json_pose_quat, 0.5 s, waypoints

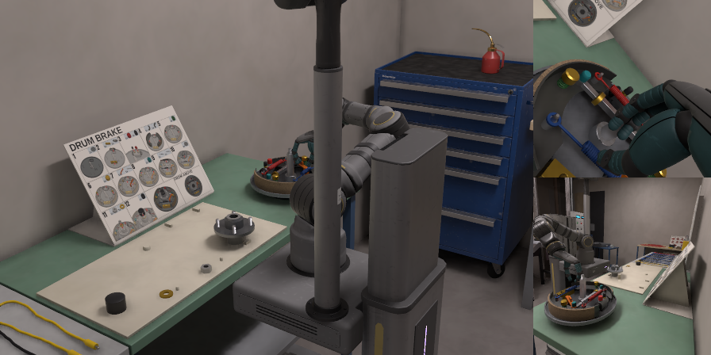R 363 -405 968, 12 0 -99, 99 10 12, 21, tips 13 22 104, 20 56 105, 6 56 106. Base. Camera -655 1144 1689, 55 -74 -38, -81 -59 -3
{"arm": {"position": [0.363, -0.405, 0.968], "rotation": [0.046, 0.670, 0.740, 0.042], "gripper": 0.021, "thumb": [0.013, 0.022, 0.104], "index": [0.020, 0.056, 0.105], "middle": [0.006, 0.056, 0.106]}, "base": [0.000, 0.000, 0.000]}

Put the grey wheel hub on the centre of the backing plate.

{"arm": {"position": [0.363, -0.404, 1.015], "rotation": [0.046, 0.670, 0.740, 0.043], "thumb": [0.012, 0.022, 0.104]}}
